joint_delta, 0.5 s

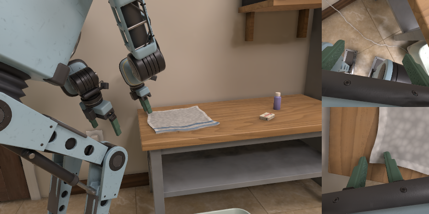R joints 59 -2 -61 70 3 -81 82, 471 6 482, 29 -12 -95, -40 -92 0, 32. L joints 53 3 -105 99 -1 -102 107, 183 -39 500, 36 9 -93, 7 -100 -7, 110. Torso joints 299. Camera -341 -722 822, 75 60 -29, 61 -79 -6

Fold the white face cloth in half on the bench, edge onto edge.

R502497503472498520499487 L500500500501500500500500
